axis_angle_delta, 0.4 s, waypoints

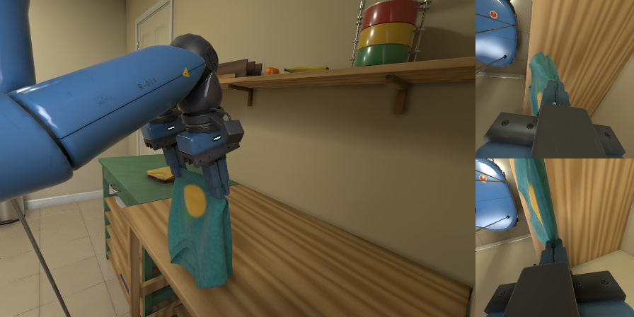R 365 -130 251, 31 1 -95, 95 4 31, 7. L 359 23 251, 31 1 -95, 95 4 31, 7. Base. Camera 121 -446 397, 65 73 -21, 75 -65 8

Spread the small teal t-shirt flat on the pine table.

right position: 0.0 -0.2 0.0; rotation: 0.76 -0.61 -0.25 0.1; gripper: 0.5
left position: 0.0 -0.2 0.0; rotation: 0.67 -0.66 -0.35 0.1; gripper: 0.5
base: 0.0 -0.1 0.0
